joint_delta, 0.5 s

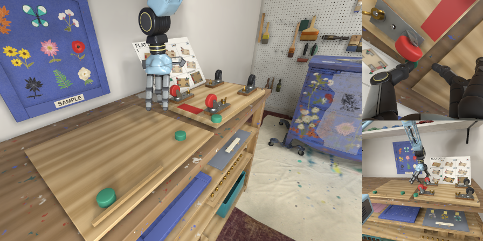R joints 32 47 15 90 -17 43 -124, 751 -259 64, 3 -5 -100, -41 91 -5, 43, tips 0 -33 174, 30 124 157, 0 33 178, -30 124 157. Torso joints 498. Base. Camera 357 305 321, 42 -77 -48, -89 -46 -4

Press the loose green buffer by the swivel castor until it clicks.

R514504516490514523481518t500486504i500500500m500505500r500500500 T499 B500500500
